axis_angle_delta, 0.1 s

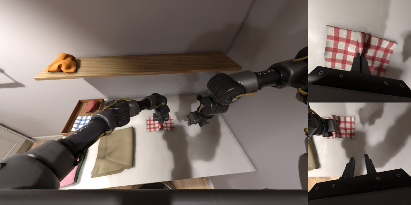R 427 -214 1022, 20 6 -98, 26 -97 -1, 29. L 563 -47 819, 23 1 -97, 6 -100 1, 3. Base. Head 0 48. Camera 129 0 1524, 67 0 -74, 0 -100 0

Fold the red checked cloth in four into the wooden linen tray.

right position: 0.0 0.0 0.0
left position: -0.1 -0.1 1.1; rotation: 0.44 0.89 0.10 0.1; gripper: 0.3
base: 0.0 0.0 0.0
head: -0.1 0.0
